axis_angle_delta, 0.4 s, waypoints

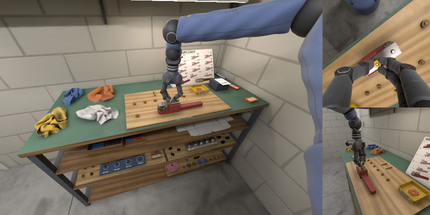R 757 -148 106, 1 0 -100, 50 86 0, 8, tips 0 -16 176, 15 13 177, -15 15 178. Camera 142 -15 512, 79 -9 -60, -12 -99 0

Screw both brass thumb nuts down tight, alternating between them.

position: -0.2 0.1 -0.2; rotation: 0.00 0.00 -1.00 43.4; gripper: 0.0; thumb: 0.0 0.3 -0.1; index: 0.0 -0.1 0.0; middle: 0.0 -0.3 -0.1
